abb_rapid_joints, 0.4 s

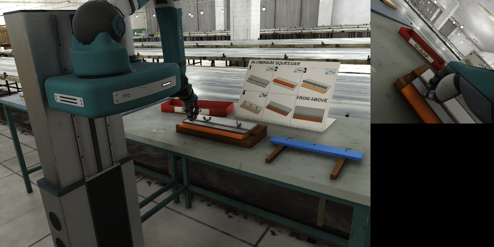R joints -103 58 117 -42 0, -76 508 79, -4 17 -98, -23 96 18, 6, tips 15 35 124, 21 54 125, 4 57 125. Torso joints 831. Base. Camera 640 -432 460, -59 74 -33, 79 61 -6
MoveAbsJ [-103.4,57.8,117.0,-41.9,0.2], vmax, fine, tool0;
g_MoveTo 5.5;
Set_thumb [15.5,34.7,124.2];
Set_index [20.6,53.6,124.5];
Set_middle [4.3,56.8,125.0];
Set_torso [830.9];
Set_base [0.0,0.0,0.0];

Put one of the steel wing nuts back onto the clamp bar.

MoveAbsJ [-103.4,58.8,116.2,-42.3,0.2], vmax, fine, tool0;
g_MoveTo 0.0;
Set_thumb [15.4,41.5,122.3];
Set_index [21.2,51.3,123.7];
Set_middle [4.5,52.4,122.9];
Set_base [-0.1,0.0,0.0];
